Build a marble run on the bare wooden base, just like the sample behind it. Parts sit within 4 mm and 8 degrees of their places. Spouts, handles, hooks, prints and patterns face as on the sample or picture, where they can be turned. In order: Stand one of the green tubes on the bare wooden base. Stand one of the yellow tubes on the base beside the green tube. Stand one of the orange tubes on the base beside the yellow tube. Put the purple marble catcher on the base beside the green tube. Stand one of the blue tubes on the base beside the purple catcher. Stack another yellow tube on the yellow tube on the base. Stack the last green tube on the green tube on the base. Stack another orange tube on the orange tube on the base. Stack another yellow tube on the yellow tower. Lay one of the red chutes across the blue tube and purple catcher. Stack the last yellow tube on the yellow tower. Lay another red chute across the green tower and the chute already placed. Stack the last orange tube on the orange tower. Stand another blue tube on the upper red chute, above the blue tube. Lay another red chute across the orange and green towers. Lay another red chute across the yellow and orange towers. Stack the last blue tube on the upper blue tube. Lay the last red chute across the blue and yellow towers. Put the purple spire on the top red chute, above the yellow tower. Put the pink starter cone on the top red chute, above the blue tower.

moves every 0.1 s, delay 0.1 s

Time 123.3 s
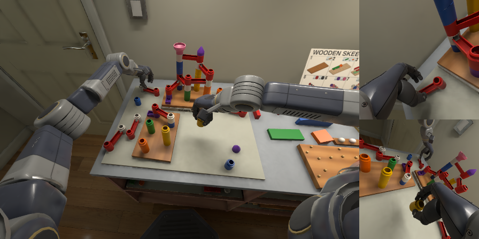C552 R516607336501600500442500581023t516529624i524566625m506567625r490542556l478542551e608546296 L456626413504599509463510408035t515478624i524428626m506429625r490460566l479461560e424577309

R453479487500488501500e469489527
R455481488500490501500
R458483489500491500500
R464487490500493500500
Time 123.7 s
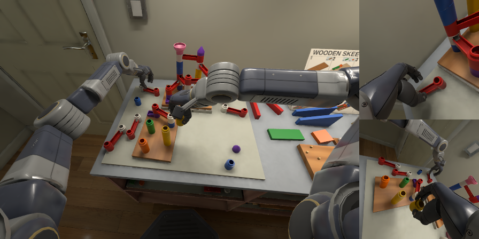C552 R497599331501600500430501571023t516529624i524566625m506567625r490542556l478542551e594542307 L456625413504599509463510408035t515478624i524428626m506429625r490460566l479461560e424577309

R471490492500495501500e476494513
R481496494500496501500e483496508
R489501496e489502506
R495502497
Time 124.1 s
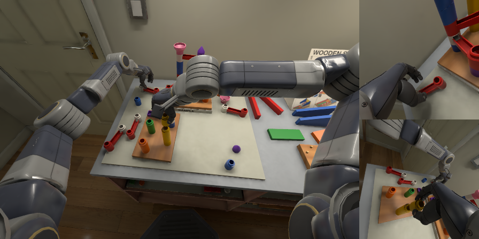C552 R488597328500600500425500567023t516529624i524566625m506567625r490542556l478542551e586541312 L456626413504599509463510408035t515478624i524428626m506429625r490460566l479461560e424577309

hold
R500500499501500500500
hold
hold
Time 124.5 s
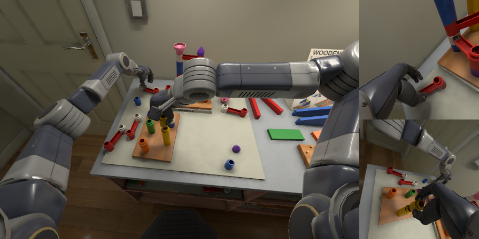C552 R487597328500600500425500567023t516529624i524566625m506567625r490542556l478542551e586541312 L456626413504599509463510408035t515478624i524428626m506429625r490460566l479461560e424577309

hold
R501499499
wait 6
Rt501528489r500501500
R501500499
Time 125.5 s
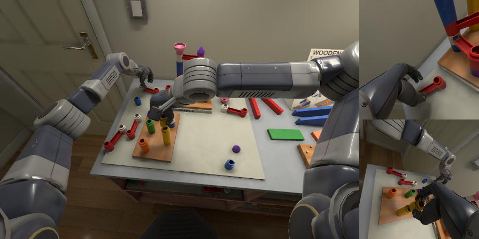C552 R487597328500600500425500567023t515529624i524566625m506567625r490543556l478542551e586541312 L456626413504599509463510408035t515478624i524428626m506429625r490460566l479461560e424577309

hold
hold
hold
R501503497 L501502498
R501508496501500500500 L501506499501500500500
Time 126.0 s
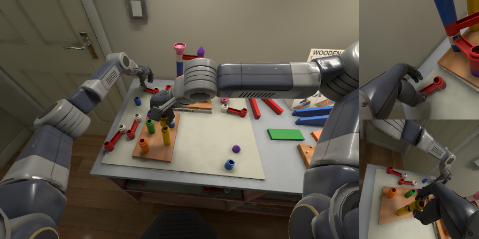C552 R487597328500600500425500567023t515529623i524566625m506568625r490543556l478542551e586541312 L456626413504599509463510408035t515478624i524428626m506429625r490460566l479461560e424577309

R501511497 L501512499
R501511498 L501515498
R501509499 L500517498
R501507499 L500516498t500497500i500503500m500503500
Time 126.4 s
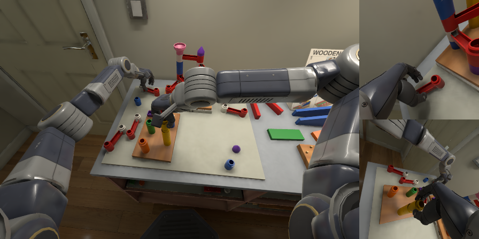C552 R488602327500600501425499567023t515529623i524566625m506568625r490543556l478542551e586544312 L457632413504599510463511408035t515478624i524428626m506429625r490460566l479461560e426580308

R501507499 L501512498t500494499i500504499m500503499
R501508498 L501506498t500497500i500504500m500503500
R501510498 L500502498t500497500i500502500m500502500
R502512498 Lt501488497i499507498m500507498r500500498l500500498
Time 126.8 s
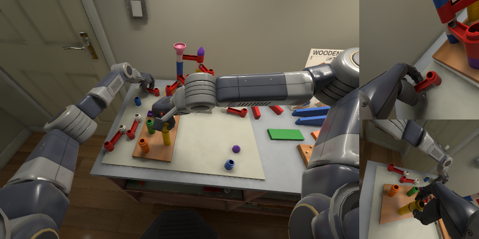C552 R488604328499600502425498567023t515529623i524566625m506568625r490543556l478542551e587546313 L457636413504599510463511408027t515474624i524432625m506432625r490460566l479461560e427582308

R501509499e499500500 Lt500499500i500502500m500502500r499500500l501500500
Re499498500 Lt500490498i500506499m500506499r500500499l500500499e501496503
L500499499t501482494i499510497m500509497r500500497l500500498
Lt503475490i498513495m499512494l501500497
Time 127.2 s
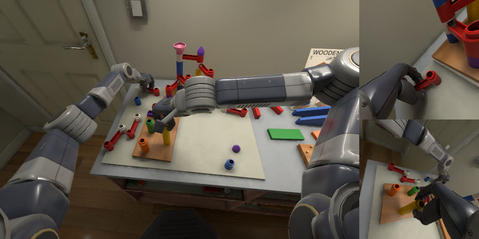C552 R488606328499600502425498567023t515529623i524566625m506568625r490543556l478542551e586545313 L457636413504599510463511408017t515468623i523436625m506436625r490460565l479461559e427581309

Lt502478491i498511496m499510495r500500497
Lt502479493i499512497m499511496r500500497l501499498
Lt502477491i499514496m500512496l500500498
Lt503476490m500513495r500500497l500500498
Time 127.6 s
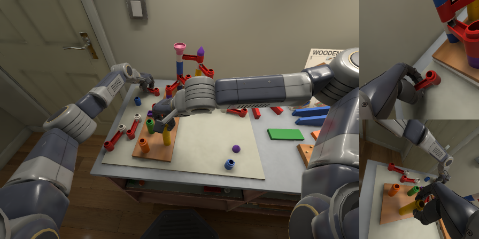C552 R488606328499600502425498567023t515529623i524566625m506568625r490543556l478542551e586545313 L457636413504599510463511408015t516467623i523437625m506437624r490460561l479460555e427581309

Rt503527490m500485494 Lt503474489i498515495m500514494l500500498
Lt503474490r500499497l500499498
hold
Lt502475490i498514495m498512495l500499499
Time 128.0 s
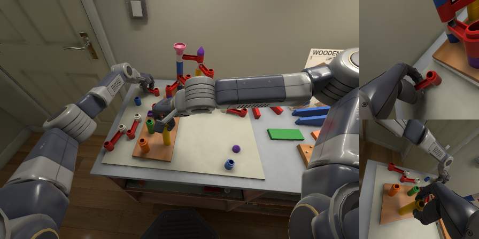C552 R488606328499600502425498567023t515529623i524566625m507568625r490543556l478542551e586545313 L456636413504599510463511408015t516467623i524438625m507437624r490459558l479460553e427581309

Lt502477491i498513496r499499499l500499499
Lt502478492i498512496m499511496
Lt502479492r500499499l500499499
L501500499t502480493i498511496m500510496r500498499
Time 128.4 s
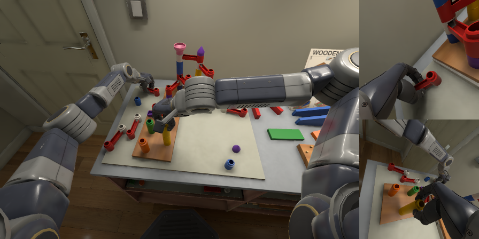C552 R488606328499600502425498567023t515529623i524566625m507568625r490543556l478542551e586545313 L457636413504599510463511408015t516468623i524438625m506437625r490458557l478459552e427581309

Lt502481493
hold
Li498510497
Li498511497
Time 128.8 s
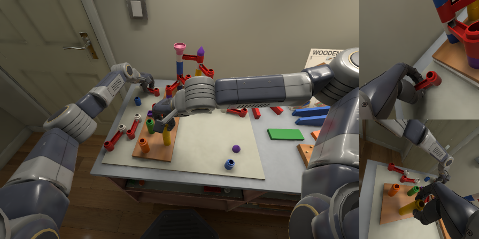C552 R488606328499600502425498567023t515529623i524566625m507568625r490543556l478542551e586545313 L457636413504599510463511408015t516468623i524438625m506437625r490457556l478458551e427581309

R502505498t502521493i498490498m499489496 Lt502480493
R501503498t501507498i499497499m500496499
R500501499500500500500t500499500i500501500m500501500
R500500499t500498500i500502500m500502500
R500499498t500497500i500503500m500503500
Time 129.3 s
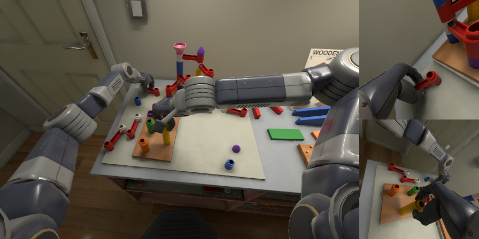C552 R488605328499600502425498567027t515527624i524568625m506570625r490543556l478542551e586545313 L457636413504599510463511408015t515468623i523438625m506437625r490457556l478458551e427581309

R500498498t500496500i500504500m500504500 Lt502481493i499510496m499509496
R500495499t500492500i500507500m500507500r500498503l500498503
R500487499i500505500m500505500r500499503l501497505
R502477500t500495501m500502501r500498506l501498506 L500498498t502480493i498511497m500510496
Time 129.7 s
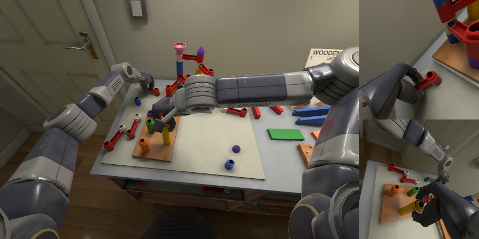C552 R488603327499600502425498567040t515520623i524575625m506576625r490542558l478540553e587544312 L457636413504599510463511408015t515468623i524438625m506437625r490457556l478458551e427581309

R509467502 L500489498t503478492i498512496m500511495
R519463504500500499500m500499500l500500504e517483485 L501478496500499500500
R530475507501500499500r500500502l500500502e526499483 L505469487500496500500
R539491510501500499500i500500501r500500502l500500502e533521483 L509467476500493500500m499510496
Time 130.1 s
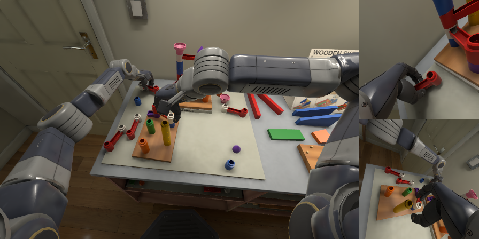C552 R495590330500600503425499567043t515518624i524575625m506576625r490541563l478540558e594539307 L458628411504599510465511407015t516468623i523438625m507438625r490457556l478458551e422578307

R545504511501500499500r500500502e537527478 L512472465500489500500
R548511513r500500502e536522472 L515477457500486500500
R548514513501500498500e533519470 L516481452500485500500
R548514513501499498500e530518468 L517484451500484500500t502485495m500512495
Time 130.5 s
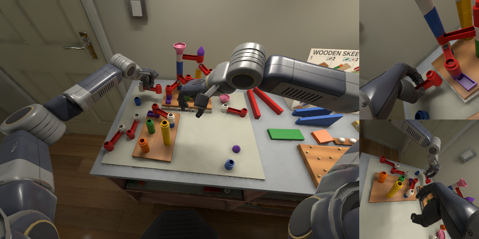C552 R515593336502600504425499567043t515518624i524576626m506575625r490541565l478540559e610549295 L463618394501599511484511402010t516463622i523440625m506437625r490457556l478458551e408575301

R547515515501499498500 L517485451499483500500t502487496i499510497
R545516519502500498500 L518485451499482500500t502488496i499509497m500511495
R542516524502500498500 L517486451499482500500t502489496i499508497
R539517528502500498500e508513487 L518486451499483500500t502490497i499506498m499508496
